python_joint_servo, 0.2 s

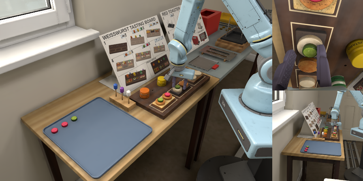R joints 23 35 -8 135 21 13 57, 374 -175 61, 0 0 -100, 92 -39 0, 39. Torso joints 504. Camera 586 703 647, -3 -82 -57, -100 3 0
arm.servo_j([0.398, 0.619, -0.136, 2.353, 0.374, 0.222, 0.987])
arm.gripper.move(0.039)
torso.move(0.504)

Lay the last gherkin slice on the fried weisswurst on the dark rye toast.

arm.gripper.move(0.042)
